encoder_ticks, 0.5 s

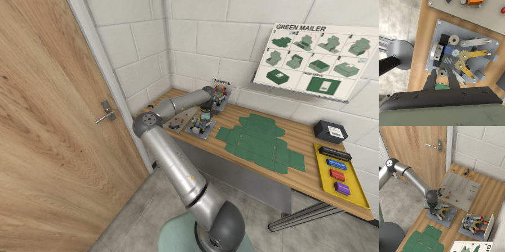R joints -30 65 -87 100 66 83 49, 524 -177 70, 0 0 -100, 89 -45 0, 27. Torso joints 478. Base. Head -21 44. Camera 9 121 626, 67 -26 -69, -36 -93 0
1702,2787,1055,3188,2795,2997,2607,27,478,0,0,2048,1810,2548

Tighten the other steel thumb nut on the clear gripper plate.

1713,2701,1138,3188,2715,2916,1980,27,480,0,0,2048,1812,2547
